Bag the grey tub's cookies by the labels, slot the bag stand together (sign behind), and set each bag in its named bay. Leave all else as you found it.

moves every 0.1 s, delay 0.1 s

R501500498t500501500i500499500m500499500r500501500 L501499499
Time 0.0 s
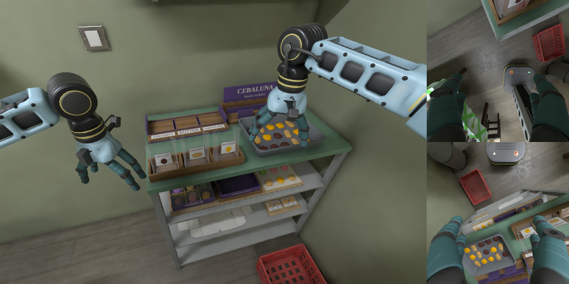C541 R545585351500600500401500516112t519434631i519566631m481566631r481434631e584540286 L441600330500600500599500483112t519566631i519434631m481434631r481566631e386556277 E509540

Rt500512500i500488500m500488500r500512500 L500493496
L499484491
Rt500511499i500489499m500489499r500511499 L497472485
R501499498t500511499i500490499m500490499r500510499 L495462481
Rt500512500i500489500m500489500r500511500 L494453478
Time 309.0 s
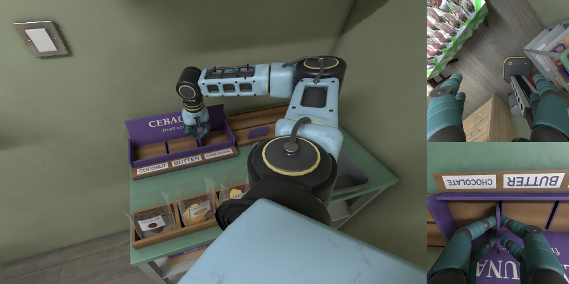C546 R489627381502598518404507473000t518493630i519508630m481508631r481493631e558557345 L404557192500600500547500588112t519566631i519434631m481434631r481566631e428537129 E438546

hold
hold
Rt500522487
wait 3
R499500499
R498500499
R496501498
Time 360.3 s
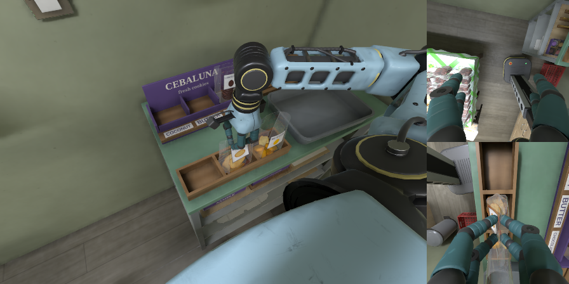C555 R520612327500600500455500589000t519493632i519509634m481510634r481494634e596556318 L397554240500600500581500559112t519566631i519434631m481434631r481566631e392534173 E464554

R500474499
R500459499
R499452501
R495456511e488495512
R488465523i500480490e481498518
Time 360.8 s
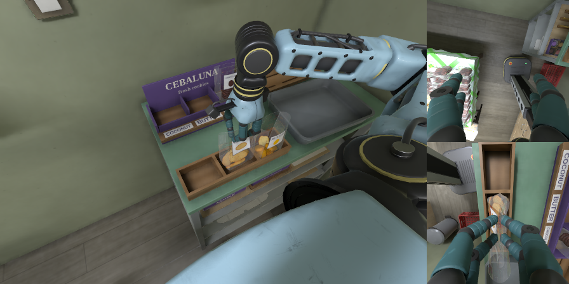C555 R520601327499600500455500589000t519493632i519509634m481510634r481493634e595555319 L397554240500600500581500559112t519566631i519434631m481434631r481566631e392534173 E464554

R479479538e472501524
R471489548e463503528
R460496548t499511495
R449498541
R440499527
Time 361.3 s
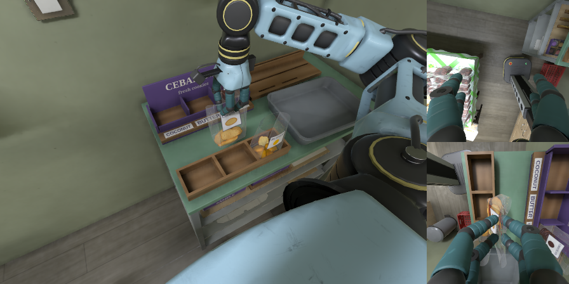C555 R509592344500600499455501589000t519494632i519510634m481510634r481494634e579556330 L397554240500600500581500559112t519566631i519434631m481434631r481566631e392534173 E464554

R433498515
R431499510
R432499513
R439500526
R447500539
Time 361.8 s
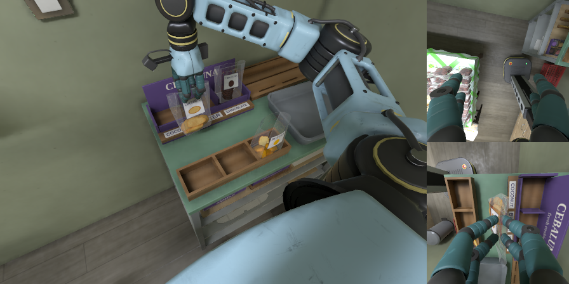C555 R485592351501600499455501589000t519494632i519510634m481510634r481494634e557557337 L397554240500600500581500559112t519566631i519434631m481434631r481566631e392534173 E464554

R458501548
R467501550
R476501544
R482501536
R490500523
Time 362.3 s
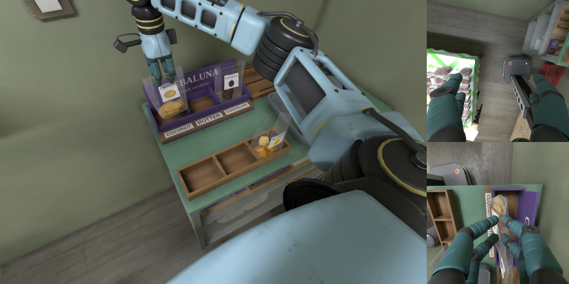C555 R467592368500600498455502589000t518494632i519510634m481510634r481494634e534554337 L397554240500600500581500559112t519566631i519434631m481434631r481566631e393534172 E464554

hold
hold
hold
hold
hold
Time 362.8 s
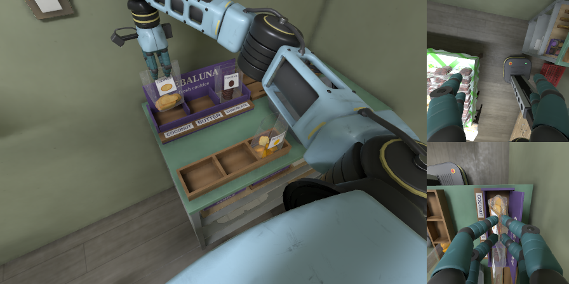C555 R464592374500600499455500589000t518494632i519510634m481510634r481494634e528553335 L397554240500600500581500559112t519566631i519434631m481434631r481566631e393534172 E464554

hold
hold
hold
hold
hold
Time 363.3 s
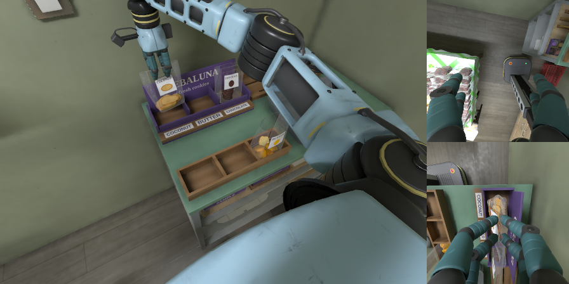C555 R464592374500600500455500589000t519494632i519510634m481510634r481494634e528553335 L397554240500600500581500559112t519566631i519434631m481434631r481566631e393534172 E464554

hold
hold
hold
Rm500479490
hold
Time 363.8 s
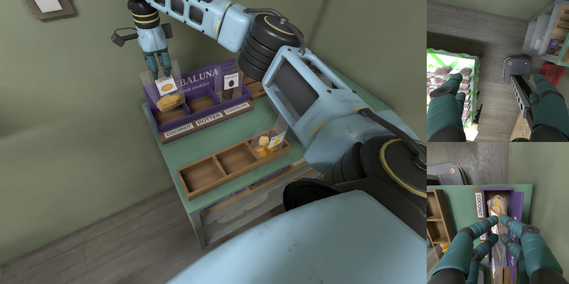C555 R464592374500600500455500589000t519494632i519510634m481510634r481494633e528553335 L397554240500600500581500559112t519566631i519434631m481434631r481566631e393534172 E464554

hold
hold
hold
hold
hold
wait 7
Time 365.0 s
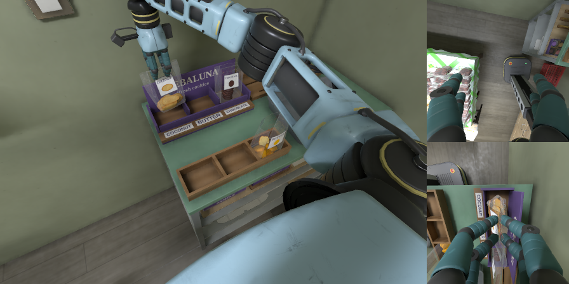C555 R464592374500600500455500589000t519494632i519510634m481511634r481494633e528553335 L397554240500600500581500559112t519566631i519434631m481434631r481566631e393534172 E464554

hold
hold
hold
hold
R501510499
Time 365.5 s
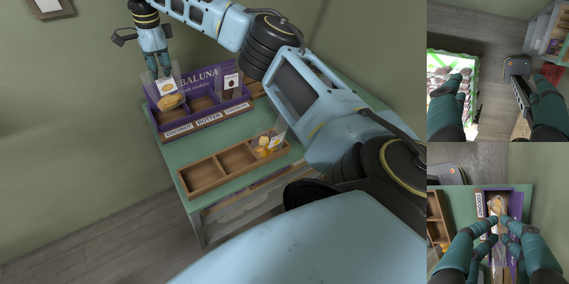C555 R464592374500600500455500589000t519494632i519509634m481511634r481494633e528553335 L397554240500600500581500559112t519566631i519434631m481434631r481566631e393534172 E464554

R501520498e503507501
R501530498
R501533498500499500500
R501531498
R501526498
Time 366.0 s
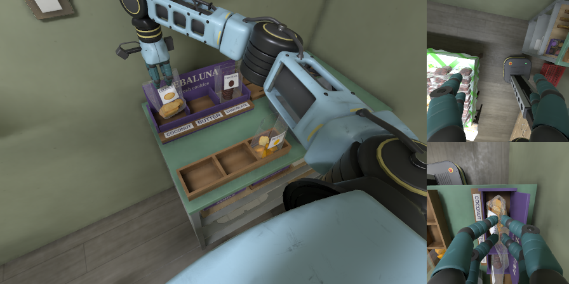C555 R464603374500600500454500589000t519494632i519510634m481510634r481494633e530557335 L397554240500600500581500559112t519566631i519434631m481434631r481566631e393534172 E464554

R501517499
R501508499
hold
hold
hold
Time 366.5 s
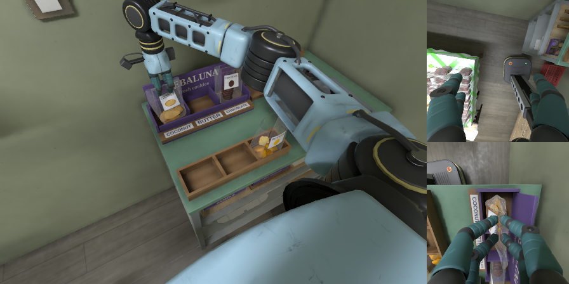C555 R464607374500600500454500589000t519494632i519510634m481510634r481494633e530559336 L397554240500600500581500559112t519566631i519434631m481434631r481566631e393534172 E464554

hold
hold
R502499499
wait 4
Rt500507496i500484492m500483492r500515492
Rt500494499i500499496m500498496r500499497
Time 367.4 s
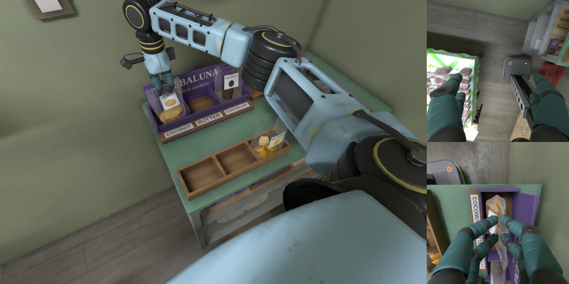C555 R464607374500600500454500589000t519494632i519509634m481510634r481494633e530559336 L397554240500600500581500559112t519566631i519434631m481434631r481566631e393534172 E464554

Rt500479500i500517498m500516498r500480499
Rt500476500i500524498m500523498r500474498
Rt500480500m500522499r500476499
Rm500512499
Rr500494500
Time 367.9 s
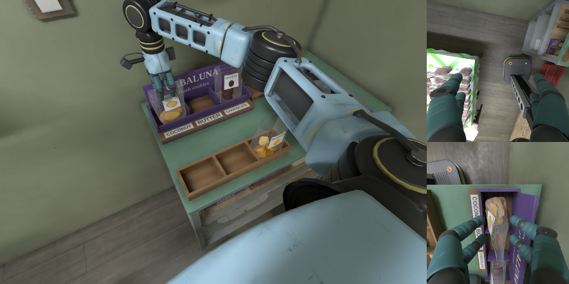C555 R464607374500600500454500589047t519468631i519531631m481532631r481469631e530559336 L397554240500600500581500559112t519566631i519434631m481434631r481566631e393534172 E464554

Ri500502500r500498500
hold
hold
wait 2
R502488500
R502475499t500494500i500506500m500506500r500494500
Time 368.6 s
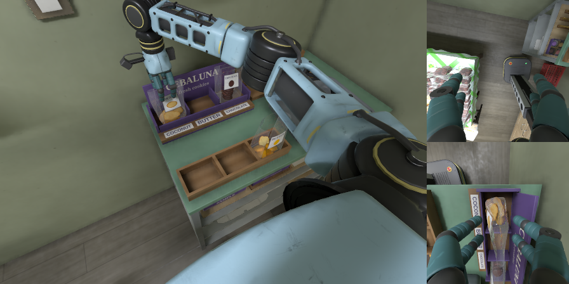C555 R464607374500600500454500589050t519467631i519533631m481533631r481467631e530559336 L397554240500600500581500559112t519566631i519434631m481434631r481566631e393534172 E464554

R504461499t500491500i500509500m500509500r500491500
R508457496
R521465491
R536478485e540496508
R552491480e558501508
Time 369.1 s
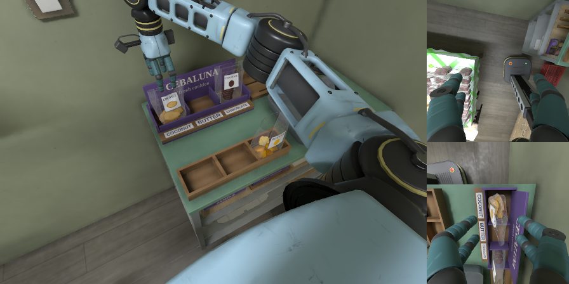C555 R467593372500600500454500589066t519458631i519541631m481541631r481459631e536554337 L397554240500600500581500559112t519566631i519434631m481434631r481566631e393534173 E464554

R561498477i500501500
R566501475
R567501474
R567502473
R566502473
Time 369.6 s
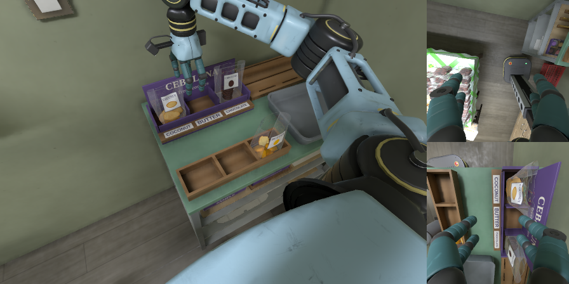C555 R488592364499600501454499589067t519458631i519542631m481542631r481458631e558556337 L397554240500600500581500559112t519566631i519434631m481434631r481566631e392534172 E464554

R566502473
R566501473
R567502473
R567502473
R566502473
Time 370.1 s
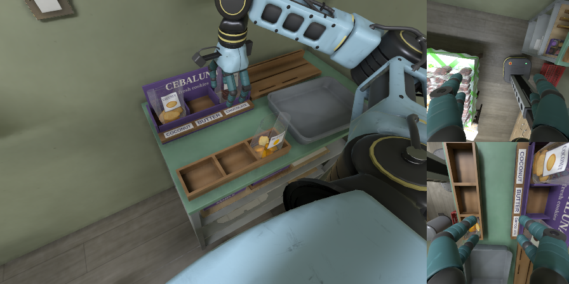C555 R518592352499600501454499589067t519458631i519542631m481542631r481458631e590555323 L397554240500600500581500559112t519566631i519434631m481434631r481566631e392534173 E464554

R565502473
R561504474
R554508477e537489446
R539516483e524493459
R523522490e514497474
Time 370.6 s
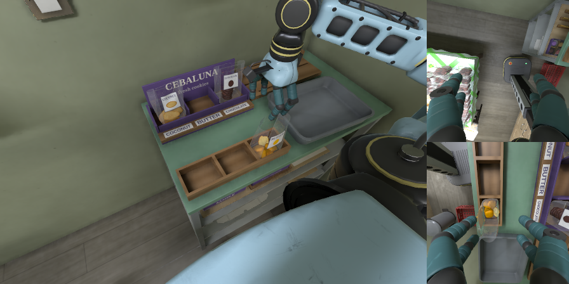C555 R540594343499600501454499589067t519458631i519542631m481542631r481458631e606550305 L397554240500600500581500559112t519566631i519434631m481434631r481566631e392534173 E464554

R511519495e506499488
hold
hold
hold
hold
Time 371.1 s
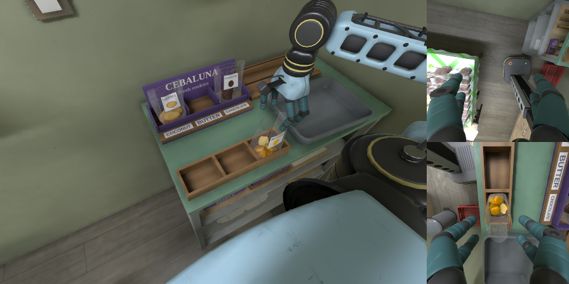C555 R546600341500600500454500589067t519458631i519542631m481542631r481458631e610550298 L397554241500600500581500559112t519566631i519434631m481434631r481566631e392534173 E464554

hold
hold
hold
hold
R500500499
hold
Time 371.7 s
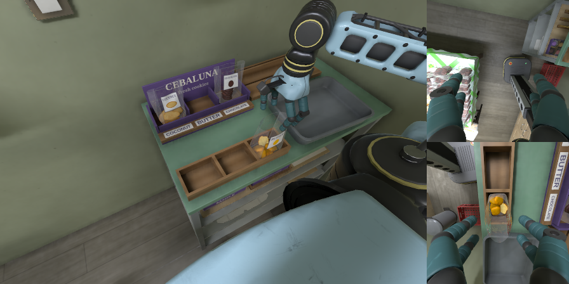C555 R546600341500600500454500589067t519458631i519542631m481542631r481458631e610550298 L397554240500600500581500559112t519566631i519434631m481434631r481566631e392534173 E464554

R499500499
hold
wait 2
R501512499
R501524499
R501533499501501500500
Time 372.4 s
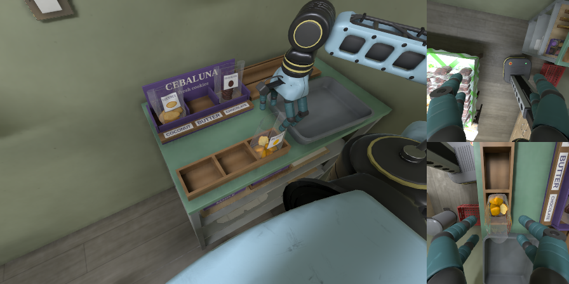C555 R546602341500600500454500589067t519458631i519542631m481542631r481458631e610550299 L397554240500600500581500559112t519566631i519434631m481434631r481566631e392534173 E464554

R501532499
R501522499
R501512499
hold
Rt500505500i500495500m500495500r500505500
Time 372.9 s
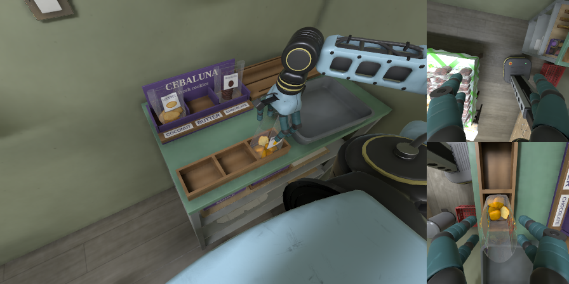C555 R546612341500600500455500589067t519458631i519542631m481542631r481458631e609549299 L397554240500600500581500559112t519566631i519434631m481434631r481566631e392534173 E464554

hold
Rt500505500i500495500m500495500
Rt500505500i500495500m500495500r500505500
Rt500505500i500495500m500495500r500505500
Rt500505500i500495500m500495500r500505500
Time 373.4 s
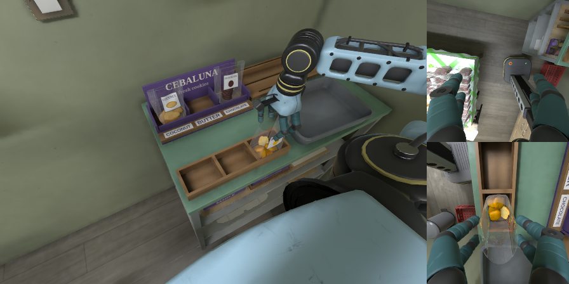C555 R546612341500600501455499589055t519465631i519536631m481536631r481464631e609549299 L397554240500600500581500559112t519566631i519434631m481434631r481566631e392534173 E464554

Rt500505500i500495500m500495500r500505500
Rt500505500i500495500m500495500r500505500
Rt500505500i500495500m500495500r500505500
Rt500505500i500495500m500495500r500505500
Rt500505500i500495500m500495500r500506500
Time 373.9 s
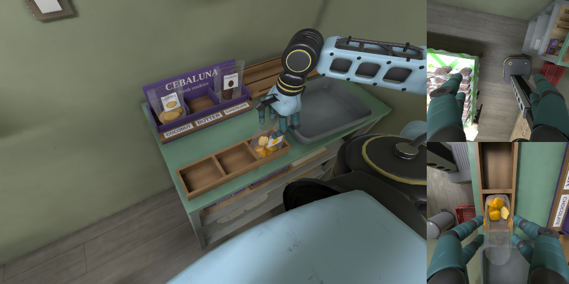C555 R546612341500600501455499589042t519472631i519530631m481529631r481470631e609549299 L397554240500600500581500559112t519566631i519434631m481434631r481566631e392534173 E464554

Rt500505500i500495500m500495500r500506500
Rt500505500i500495500m500495500r500506500
Rt500505500i500495500m500495500r500506500
Rt500505500i500495500m500495500r500506500
Rt500505500i500495500m500495500r500506500
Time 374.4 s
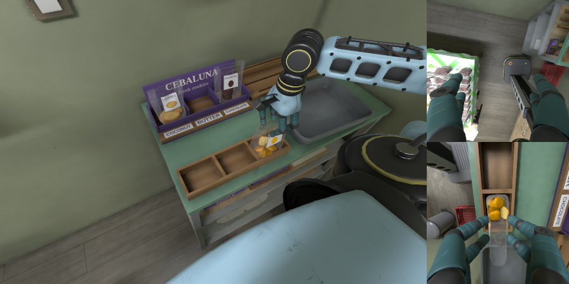C555 R546612341500600501455499589027t519480631i519523631m481522631r481478631e609549299 L397554240500600500581500559112t519566631i519434631m481434631r481566631e392534173 E464554

Rt500505500i500495500m500495500r500506500
Rt500505500i500495500m500495500r500506500
Rt500505500i500495500m500495500r500506500
Rt500506500i500495500m500495500r500506500
Rt500506500i500495500m500495500r500506500
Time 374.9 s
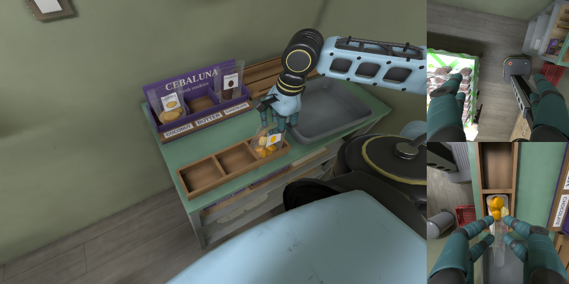C555 R546612341500600501455499589010t519488631i519515631m481515631r481488631e609549299 L397554240500600500581500559112t519566631i519434631m481434631r481566631e392534173 E464554

Rt500506500i500495500m500495500r500506500
Rt500506500i500495500m500495500r500506500
Rt500506500i500495500m500495500r500506500
Rt500506499i500494499m500494499r500507499
Rt500503499i500497499m500493499
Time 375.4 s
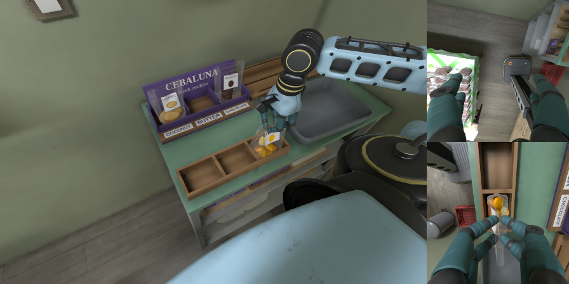C555 R546612341500600501455499589002t519494632i519512632m481511632r481493632e609549299 L397554240500600500581500559112t519566631i519434631m481434631r481566631e392534173 E464554

Rt500505498i500495498m500495498r500505498
Rt500508496i500489495m500490495r500510495
Rt500511495i500484493m500485493r500515492
Rt500512494i500482492m500483492r500517491
hold
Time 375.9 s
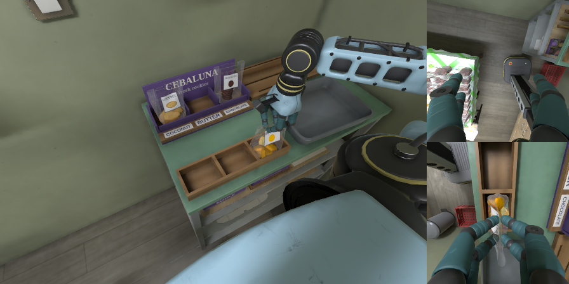C555 R546612341500600501455499589000t518496632i519512632m481511632r481494632e609549299 L397554240500600500581500559112t519566631i519434631m481434631r481566631e392534173 E464554

hold
hold
hold
Rm500483492
hold
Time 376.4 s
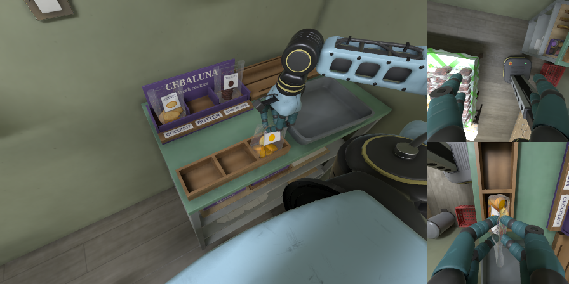C555 R546612341500600501455499589000t519496632i519512632m481510632r481494632e609549299 L397554240500600500581500559112t519566631i519434631m481434631r481566631e392534173 E464554

R501498499
R500488499
R500475499
R500461500
R499452501
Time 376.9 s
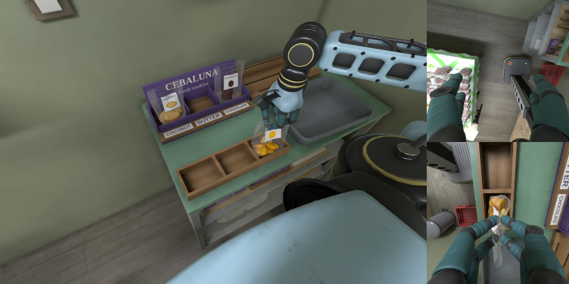C555 R546606341500600501455499589000t519496632i519512632m481510632r481494633e610549298 L397554240500600500581500559112t519566631i519434631m481434631r481566631e392534173 E464554

R495455509
R489464521
R480478536
R471488547
R460495548
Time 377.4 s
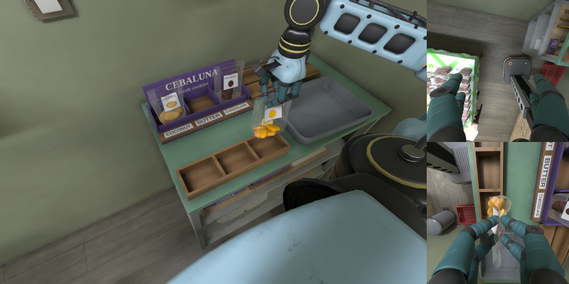C555 R541592351500600500455500589000t519496632i519512632m481510632r481494633e603551309 L397554241500600500581500559112t519566631i519434631m481434631r481566631e392534173 E464554

R450498542
R440499528
R434499515e446509542
R430499509e443506537
R431499512e440503532
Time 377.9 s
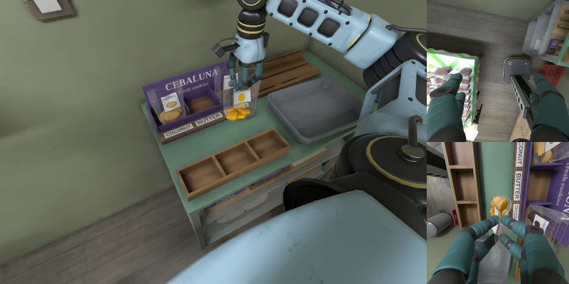C555 R517592363500600499455501589000t519496632i519512632m481510632r481494633e583556328 L397554240500600500581500559112t519566631i519434631m481434631r481566631e392534172 E464554

R438499524e438503527
R446500538e437499522
R457501547
R466501550
R475500545
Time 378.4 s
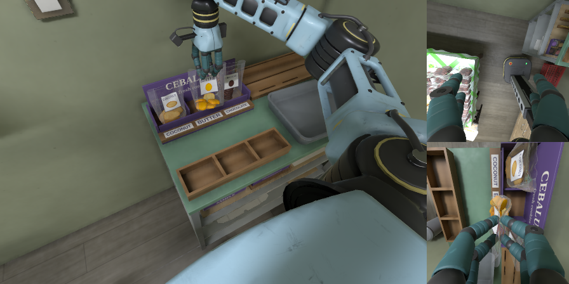C555 R496591378500600499455501589000t519496632i519512632m481510632r481494633e558555337 L397554240500600500581500559112t519566631i519434631m481434631r481566631e393534172 E464554

R481500537
R488500524
hold
hold
hold
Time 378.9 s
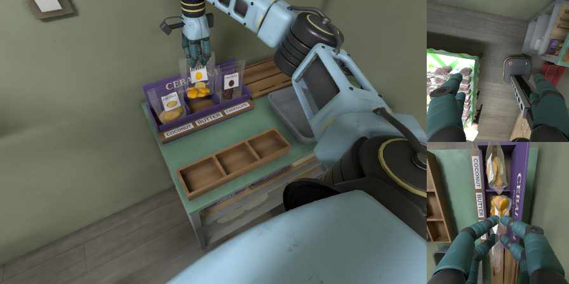C555 R490592388500600500455500589000t519496632i519512632m481510632r481494633e547554338 L397554240500600500581500559112t519566631i519434631m481434631r481566631e393534172 E464554

hold
hold
hold
hold
hold
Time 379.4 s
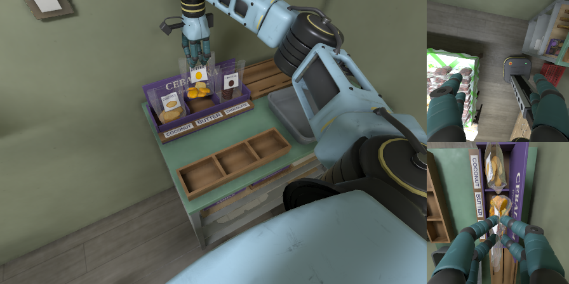C555 R490592388500600501455499589000t519496632i519512632m481510632r481494633e547554338 L397554240500600500581500559112t519566631i519434631m481434631r481566631e393534172 E464554

hold
hold
hold
hold
hold
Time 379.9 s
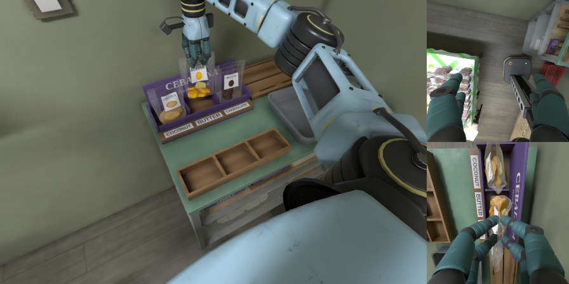C555 R490592388500600501455499589000t519496632i519512632m481510632r481494632e547554338 L397554240500600500581500559112t519566631i519434631m481434631r481566631e393534172 E464554

hold
hold
hold
hold
hold
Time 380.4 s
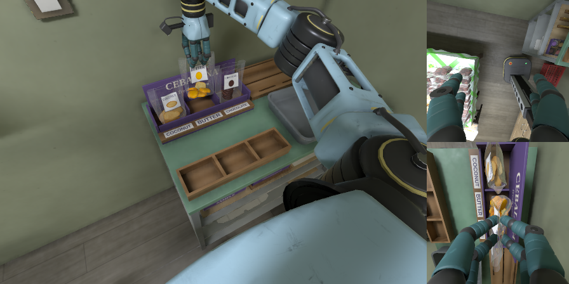C555 R490592388500600501455499589000t519496632i519512632m481510632r481494632e547554338 L397554240500600500581500559112t519566631i519434631m481434631r481566631e393534172 E464554

hold
hold
hold
hold
hold
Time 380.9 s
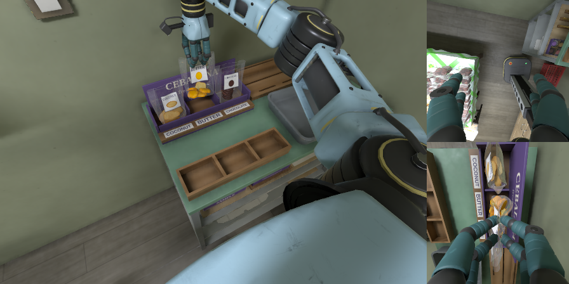C555 R490592388500600501455499589000t519496632i519512632m481510632r481494632e547554338 L397554240500600500581500559112t519566631i519434631m481434631r481566631e393534172 E464554

hold
hold
hold
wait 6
R502510499
R504520499
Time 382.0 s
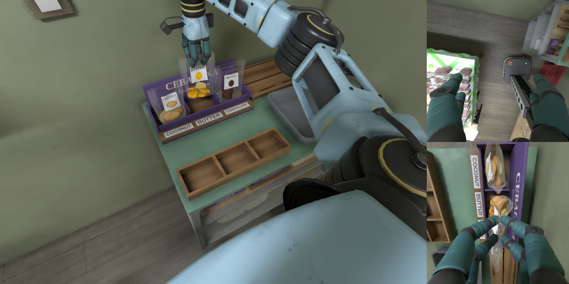C555 R490592388500600501455499589000t519496632i519512632m481510632r481494632e547554338 L397554240500600500581500559112t519566631i519434631m481434631r481566631e393534172 E464554

R505530500
R505533500
R504531500
R504526499
R503516499
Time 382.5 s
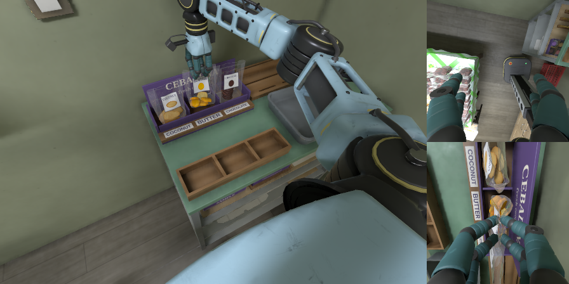C555 R492605388500600500455500589000t519496632i519512632m481510632r481494632e549559338 L397554240500600500581500559112t519566631i519434631m481434631r481566631e392534172 E464554

R502508499500499500500
hold
hold
hold
hold
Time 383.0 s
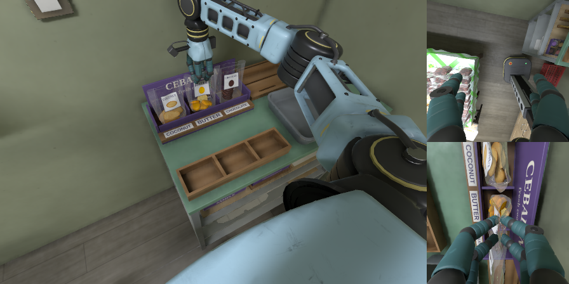C555 R492607388500600500454500589000t519496632i519512632m481510632r481494632e550560338 L397554240500600500581500559112t519566631i519434631m481434631r481566631e392534172 E464554

hold
hold
Rt500508496i500486494m500487494r500513493
Rt500493499i500500498m500501498r500497498
Rt500478499i500516499m500517499r500479499
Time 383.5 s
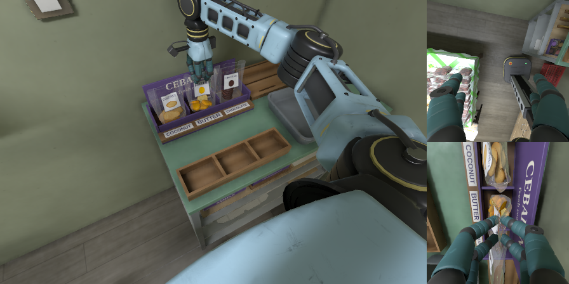C555 R492607388500600500454500589000t519495632i519511632m481510632r481494632e550560338 L397554240500600500581500559112t519566631i519434631m481434631r481566631e392534172 E464554

Rt500475500i500522500m500523500r500473500
Rt500479500i500520500m500520500r500477500
hold
hold
hold
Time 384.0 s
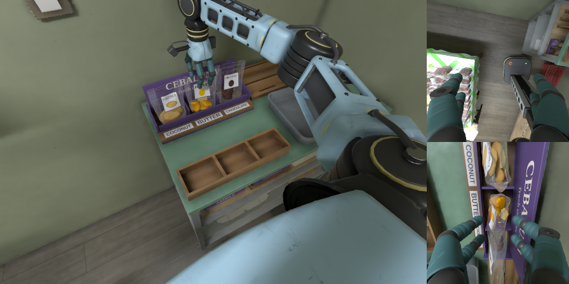C555 R492607388500600500454500589048t519468631i519532631m481532631r481468631e550560338 L397554240500600500581500559112t519566631i519434631m481434631r481566631e392534172 E464554

hold
hold
R501488499
R501475498
R501462497e497482501
R503456493t500495500i500505500m500505500r500495500
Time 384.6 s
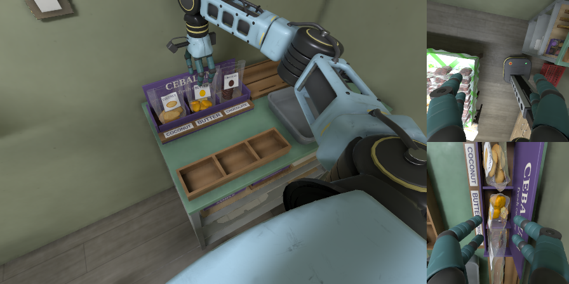C555 R492601388500600501454499589050t519467631i519533631m481533631r481467631e549558338 L397554240500600500581500559112t519566631i519434631m481434631r481566631e392534172 E464554

R509461482
R516469469
R524478456
R529482447
R532485442
